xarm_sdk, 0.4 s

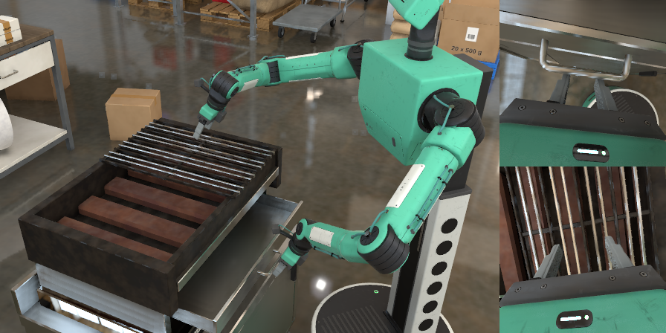R 625 -356 1113, 32 -30 -90, -69 -72 0, 72. L 479 34 775, 33 -33 -88, -71 -70 -1, 40. Camera 1018 1314 2017, -27 -81 -52, -95 32 1
right.set_servo_cartesian([625.1, -355.5, 1112.7, -179.9, -26.0, -44.0])
right.set_gripper_position(553)
left.set_servo_cartesian([478.7, 34.0, 775.2, -179.6, -27.8, -45.6])
left.set_gripper_position(311)

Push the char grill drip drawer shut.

right.set_servo_cartesian([624.8, -353.7, 1113.5, -179.9, -26.1, -44.1])
left.set_servo_cartesian([510.6, 2.5, 774.5, -179.6, -27.8, -45.5])
